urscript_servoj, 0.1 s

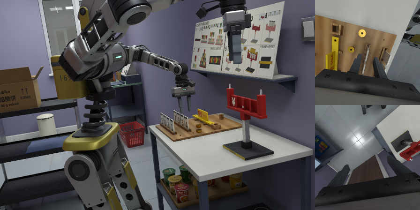R joints 122 34 -110 71 -65 98 -146, 516 -230 407, 0 0 -100, 0 100 0, 110. L joints 80 90 -101 120 81 -67 147, 318 377 125, 4 -8 -100, -90 -44 -1, 33. Torso joints 463. Base. Camera 433 -1058 465, -17 96 -20, 98 15 -11
servoj([2.1312, 0.5997, -1.9115, 1.2453, -1.1373, 1.7105, -2.5442]) # right
rq_move(0) # right
servoj([1.3890, 1.5703, -1.7689, 2.0964, 1.4177, -1.1679, 2.5651]) # left
rq_move(178) # left
set_torso([0.463])
set_base([0.000, 0.000, 0.0000])

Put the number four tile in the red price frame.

servoj([1.3713, 1.5729, -1.7800, 2.0795, 1.4153, -1.1380, 2.5504]) # left
set_base([0.000, 0.000, -0.0001])
